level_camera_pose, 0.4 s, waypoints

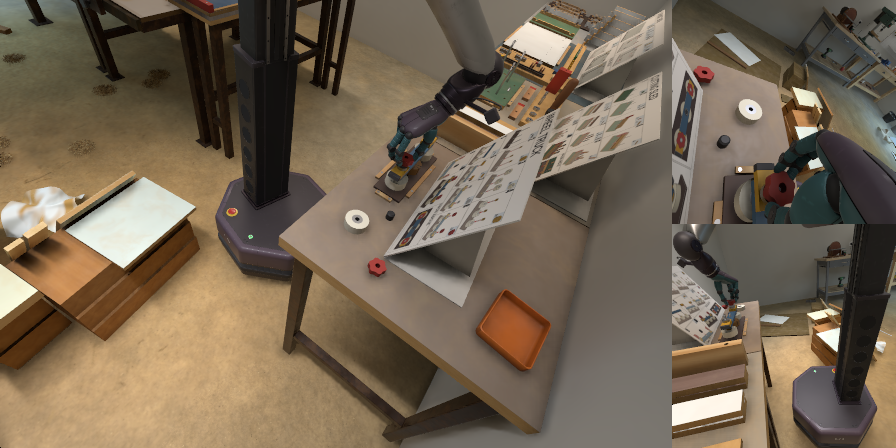R 255 487 605, 0 100 0, -93 0 -36, 30, tips 16 23 124, 24 69 125, 6 69 125, -10 43 56, -22 41 51. Base. Camera 1412, 13 78 61, 99 -17 0
R564622401500600500407500464030t500500500i500500500m500500500r500500500l500500500 B500500500

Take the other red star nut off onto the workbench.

R564621401500600500488500401016t501523493i498490498m500489496
